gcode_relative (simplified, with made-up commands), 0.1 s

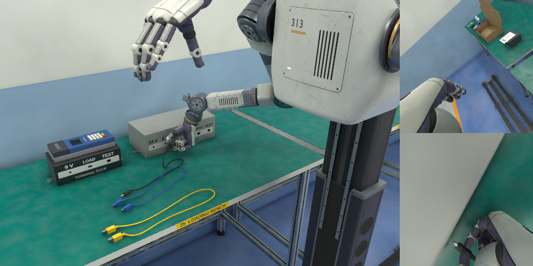R 158 -605 41, 83 -25 -51, -53 -4 -85, 1, tips 19 34 107, 19 54 109, 6 45 62, -10 44 56, -22 42 51. L 449 -46 526, 0 0 -100, -100 0 0, 96, tips 15 12 123, 21 -106 124, 4 -106 125, -13 -107 122, -28 -104 102. Base. Camera 742 472 677, -51 -75 -43, -82 57 -1

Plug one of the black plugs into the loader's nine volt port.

T1 G91 G1 X-0.1 Y10.8 Z3.9 A0.0 B0.0 C0.0 S0.0
T1 M100 (thumb) -0.9 -3.3 2.1
T1 M100 (index) -0.3 2.6 2.0
